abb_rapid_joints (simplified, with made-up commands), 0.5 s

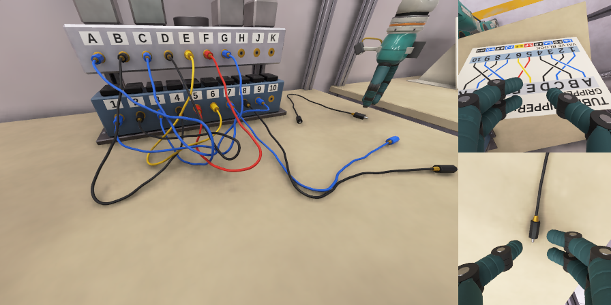R joints 92 83 -107 67 114 -68 62, 481 -549 57, -1 -1 -100, 42 -91 0, 27, tips 0 -22 146, 12 22 147, -12 22 147. L joints 88 118 -46 109 122 -115 -83, 264 454 362, -1 1 -100, 30 95 1, 27, tips 0 22 146, 12 -21 147, -12 -21 147. Torso joints 478. Base. Head -20 35. Camera 191 -30 198, 77 -28 -58, -34 -94 0
T_ROB_R: MoveAbsJ [92.0,82.5,-106.6,67.5,114.3,-67.9,62.3], v10, fine, tool0;
T_ROB_R: g_MoveTo 27.0;
T_ROB_R: Set_thumb [0.0,-22.4,145.6];
T_ROB_R: Set_index [11.5,21.7,146.8];
T_ROB_R: Set_middle [-11.5,21.7,146.9];
T_ROB_L: MoveAbsJ [88.0,117.6,-45.9,109.2,121.7,-115.4,-83.4], v10, fine, tool0;
T_ROB_L: g_MoveTo 26.5;
T_ROB_L: Set_thumb [0.0,22.3,145.7];
T_ROB_L: Set_index [11.5,-21.2,146.6];
T_ROB_L: Set_middle [-11.5,-21.4,146.5];
Set_torso [478.0];
Set_base [0.0,0.0,0.0];
Set_head [-20.1,35.4];

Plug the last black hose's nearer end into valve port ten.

T_ROB_R: MoveAbsJ [98.6,81.5,-110.4,73.7,113.7,-68.2,83.7], v150, fine, tool0;
T_ROB_R: g_MoveTo 26.8;
T_ROB_R: Set_thumb [0.0,-23.2,145.6];
T_ROB_R: Set_index [11.5,22.0,146.8];
T_ROB_R: Set_middle [-11.5,22.3,146.8];
T_ROB_L: g_MoveTo 26.6;
T_ROB_L: Set_thumb [0.0,21.6,145.6];
T_ROB_L: Set_index [11.5,-20.6,146.5];
T_ROB_L: Set_middle [-11.5,-21.5,146.5];
